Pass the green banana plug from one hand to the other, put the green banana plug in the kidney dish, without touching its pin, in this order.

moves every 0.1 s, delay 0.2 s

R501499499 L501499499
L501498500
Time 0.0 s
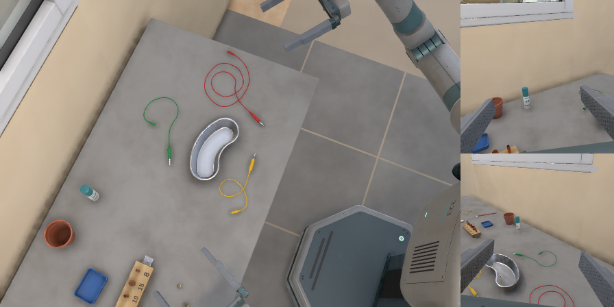C572 R528745410413529459463516591128e642787420 L473761267434514574574495567128e541759136

L499496502502501501500
L497492505504501502500
L494486509507503503500e494507508
L493480514509504504500e491510510
L492475520512506506500e488513514
L492472525514508507500e486518518
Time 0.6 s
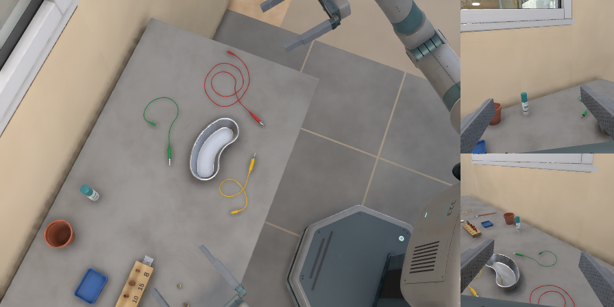C572 R528745410413529459463516591128e642787420 L471757270436507577576493564128e539761137

L493469530515511508500e482519524
L496468535515514509500e480521527
L500470539513517509500e478523531
L505475545511519509500e474521536
L510481550508522508500
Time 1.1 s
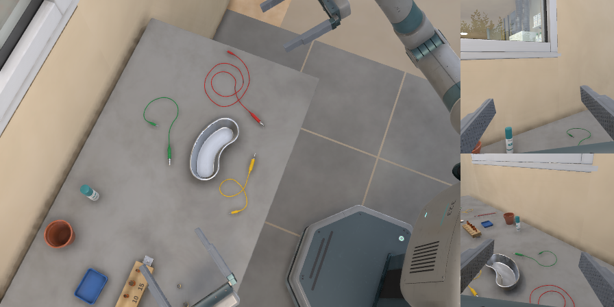C572 R527745410413529459463516591128e642787420 L468746282449486585586490550128e532769146

L515490555503524508500
L518501559498526507500e467514549
L520512562493526506500e466511553
L520526565487526505500e464507558
L517539565480525503500e463501559
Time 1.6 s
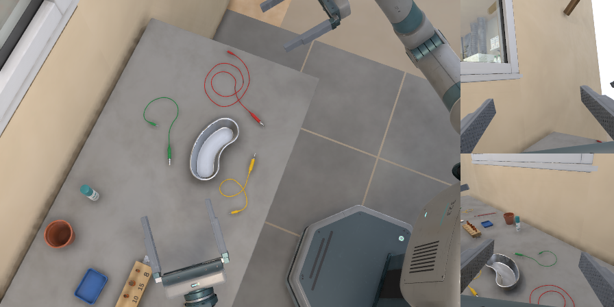C572 R527745410413529459463516591128e642787420 L474742303480477595598498520128e521775163

L513549562475522502500e464495560
L508556556470518501500e465489560
L501561549466514501500e467484559
L494563541463509501500e470481559
L486562532462504500500e473478557
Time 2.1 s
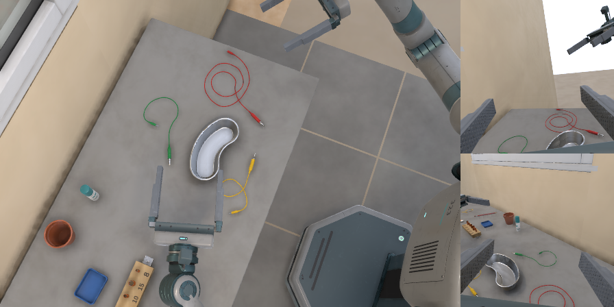C572 R527745410413529459463516591128e642787420 L478761328511509599599502489128e508775187

L479558523462500501500e476476555
L474552514463496501500e479475552
L471545507465493502500e482475548
L470536501468490503500e485476544
L470528497472489503500e488477539
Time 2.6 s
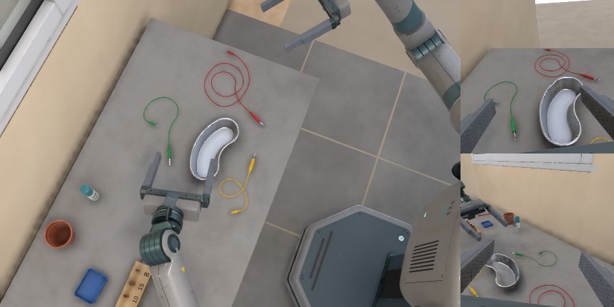C572 R528745411413529459463516591128e642787420 L471784338512555583599496488128e499766208

L473520494476489503500e490479535
L476514493480490503500e493482528
L481509492485492503500e495487522
L487505494489494503500
L493502495
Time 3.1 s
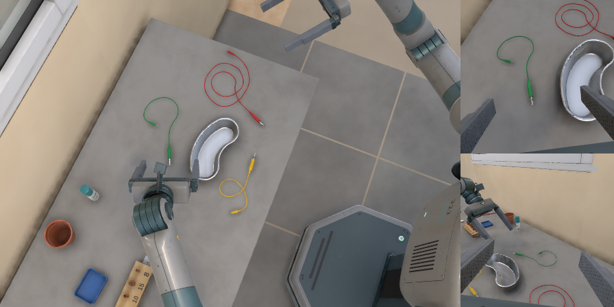C572 R528745411413529459463517591128e642787420 L460793337500579562600498502128e495759220

hold
L499499498
hold
hold
hold
hold
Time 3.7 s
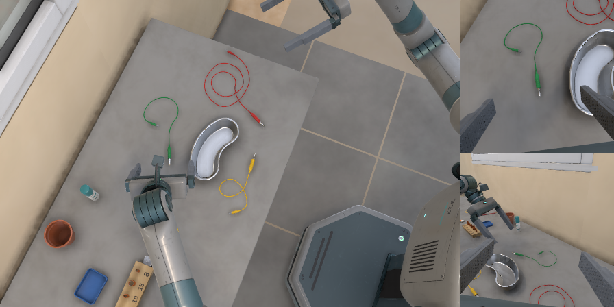C572 R528745411413529459463517591128e642787420 L458794336497582557600500505128e494757222

hold
L501498498
L502498497
hold
L501498498
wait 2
L501503502500500500460
L501509506500500500460
L500518512500500500460
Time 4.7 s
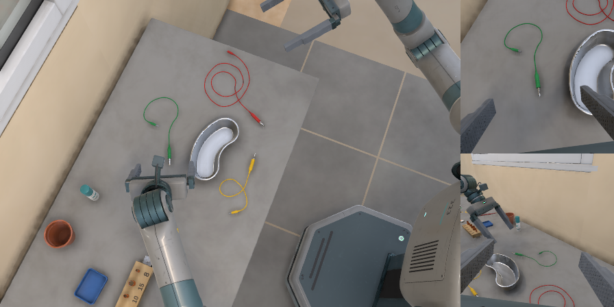C572 R528745411413529459463517591128e642787420 L458793336497582557600500505128e494757221

L499525517500500500460
L499527519500499500460
L500526518500499500473
L500520513
L500514509
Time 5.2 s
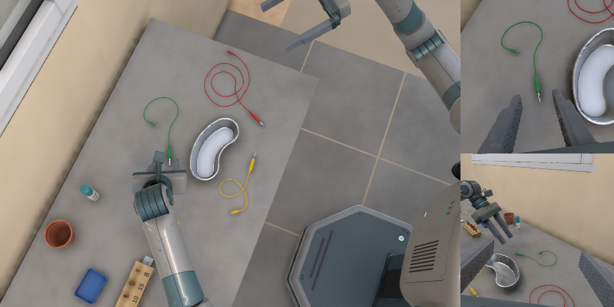C572 R528745411413529459463517591128e642787420 L458801342497582557600500506033e496761228

L500508505
hold
hold
hold
hold
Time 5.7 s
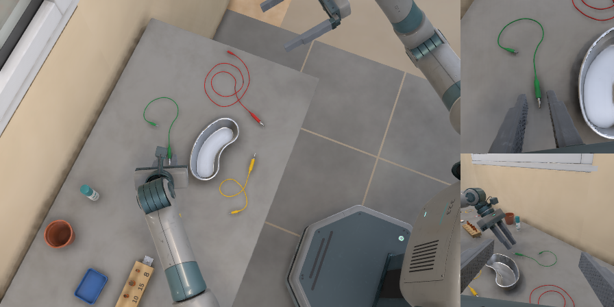C572 R528745411413529459463516591128e642787420 L458807345497582557600500506030e497763230

L501504503501500500500
L500510507501500500497
L500517512
L499521514
L500520513
L500515510
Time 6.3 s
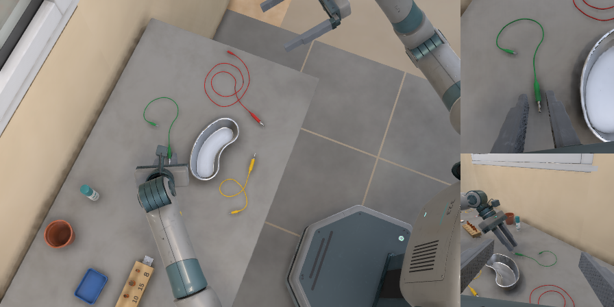C572 R528745411413529459463516591128e642787420 L458810348497582557600500506027e498764234

L500509506
hold
hold
hold
L501500499500500501473
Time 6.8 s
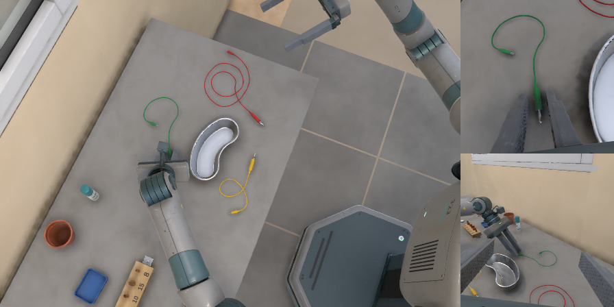C572 R528745411413529459463517591128e642787420 L457815352497582557600500506027e499766237

hold
hold
hold
hold
hold
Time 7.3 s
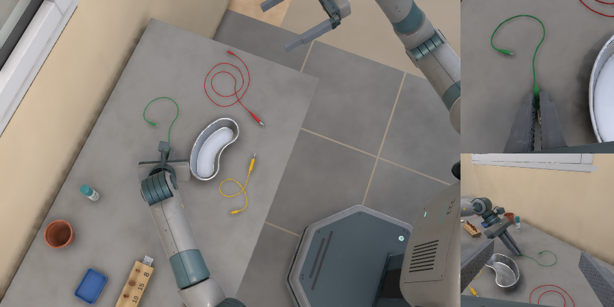C572 R528745411413529459463516591128e642787420 L458816352496582557600500506008e499766237

R500501493499500500494 L501492498
R499504486498500499488 L501485498501500499500
R498507479495501498500 L501477499
R497508475492501497495 L502474499502498497500
R496508473489502495500 L504472499504495492500
R496509472486502494494 L506471499507492487500
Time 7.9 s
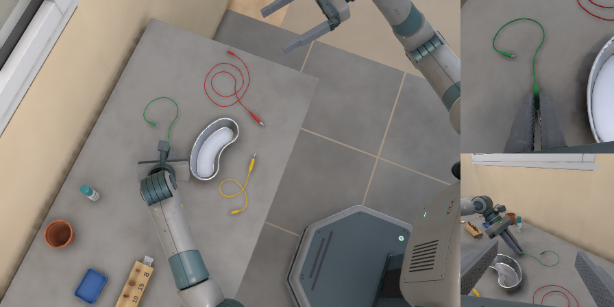C572 R527747407413529459463520591111e642789419 L458812352497581558600500506008e498764236

R496509472483503493500 L507471499510489484500
R495509471480503492494 L509471499511488482500
R495508471479503491500 L510471499511487481500
R495508472479503491494 L510470499511487481500
R494508472479503491500e490515487 L511470499512487481500
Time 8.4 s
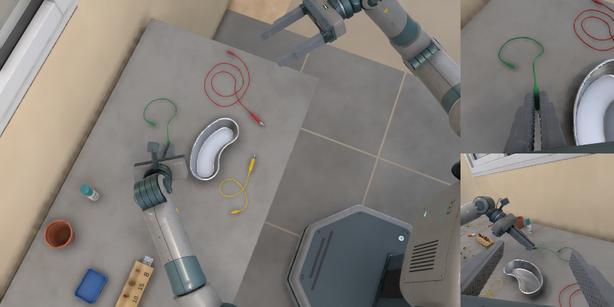C572 R525751396414527456469542585099e641793415 L460801352503575566596480518008e498764232

R494508472479503491495 L512471498512487481500
R493508472479503491500 L513473497512487480500
R493508472479503491494 L515473497512488480500
R493508472479503491500 L516474496511488481500
R492508473478503491494 L517474496511487481500
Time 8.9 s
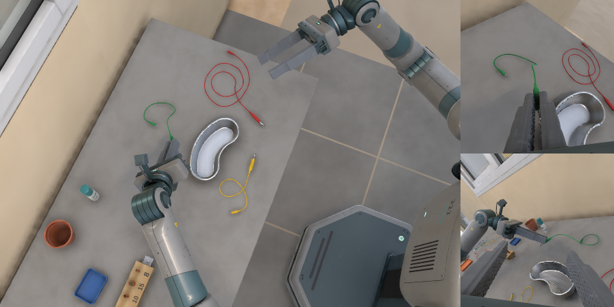C572 R522755386416524452480568570082e638799410 L464790352508562578583452529008e499769226

R491507473479504491500 L518475495511487481500
R490507473479504491495 L518476495512487480500
R490507473479504491500 L519478494512487480500e512524483
R489507474478503491494 L519478494512488481500e514525484
R489506474478503492500 L520480493512488481500
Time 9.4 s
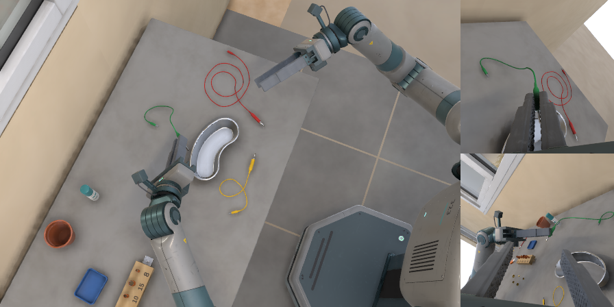C572 R518758375416520450493588547071e634805404 L471780350508548587561428533008e502776218

R488506475479503492494 L521480493512487481500
R487506475479503491500 L522482493511487481500
R486506475479503491494 L522483493511487481500
R485505477480503492500 L522484492512487481500
R484505477482503492494 L522485492512487480500
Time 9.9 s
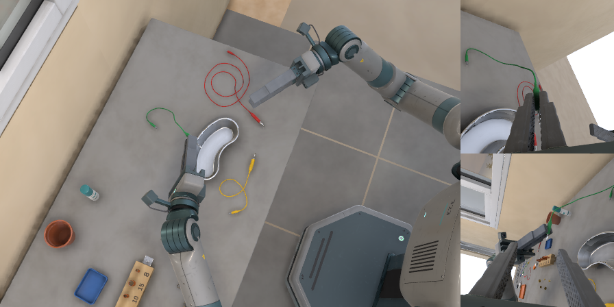C572 R513761366416515448505598519053e629812395 L478773348502532595534411530008e508785211

R483505478485503493500e479513473 L523486491512487480500
R482504479488502495495e478511475 L523487491512488481500
R481504480492502496500 L523488491511487481500
R480503481494501498494 L523489492511488482500
R482502484497501499500 L521491493510489484500
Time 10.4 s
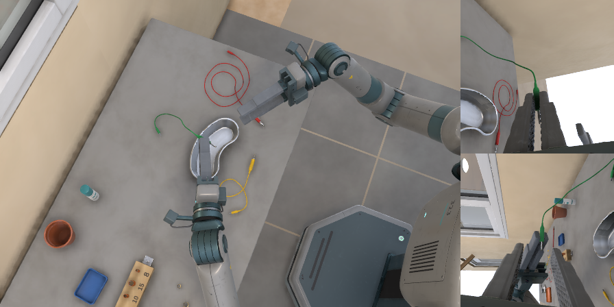C572 R506764357415511448515599497042e622817385 L487768345492518598504402519008e518798209

R485502488 L517493493508492488500
R491501492 L511495495505495492500
L506497497
hold
R500499499
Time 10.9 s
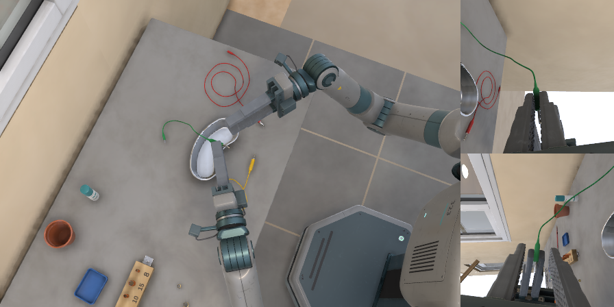C572 R500765352415510449516598493036e616818381 L493765342482510598484401507008e528808212

hold
hold
hold
hold
R502498499 L501499500
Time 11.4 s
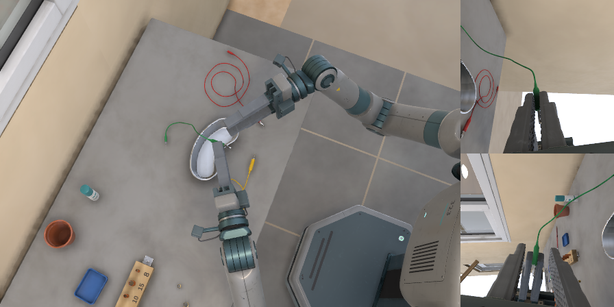C572 R499765352415510449516598493036e616818381 L494765342482510598483402507008e529809212

hold
hold
hold
R494500496500500500497
R487501492500500500496
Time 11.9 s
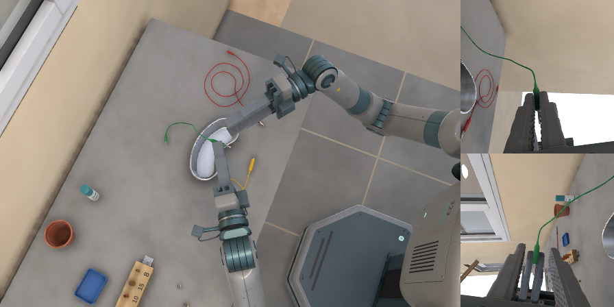C572 R500765352415510449516598493036e616818381 L494765342482510598483402507008e528808212

R479502486
R474502483 L501499499
R477502484
R482501488501500500496
R489501493
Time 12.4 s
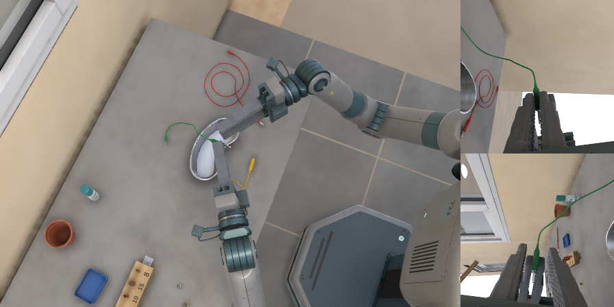C572 R493765348415510448516598493032e610818377 L494765342482510598483402507008e529809212

R494500496
hold
hold
hold
R501499499500500500472
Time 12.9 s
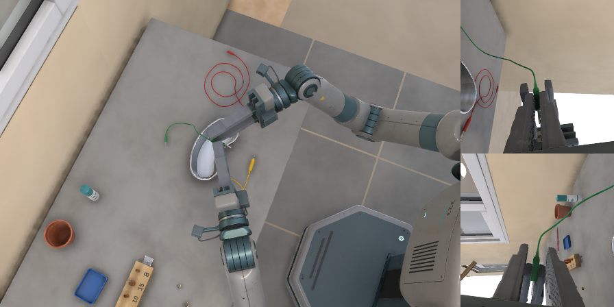C572 R489766346415511449516598493028e607817376 L494765342482510598483402507008e529809212

L501499500
hold
hold
hold
hold
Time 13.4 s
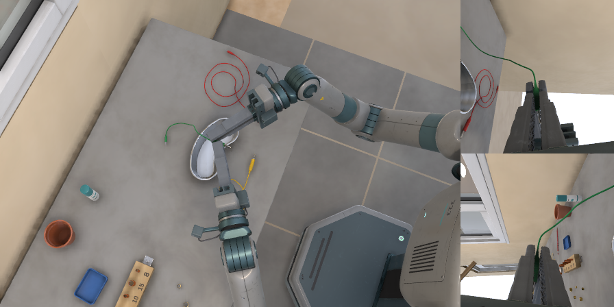C572 R489766346415511449516598493008e607817376 L494765342482510598483402507008e529809212

L501499500500500500522
hold
hold
hold
L502499496500500501510
L503498489
